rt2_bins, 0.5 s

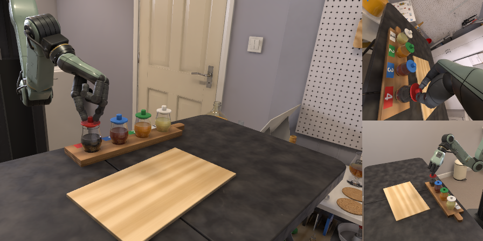R 584 -79 1054, 28 -25 -93, 76 65 5, 3, tips 19 39 148, 22 68 150, 8 54 78, -13 51 69. Camera 1181 -499 1293, -54 77 -32, 80 59 7

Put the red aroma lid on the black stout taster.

0 129 128 120 128 128 128 255 128 128 128 128 128 128 128 128 128 128 128 128
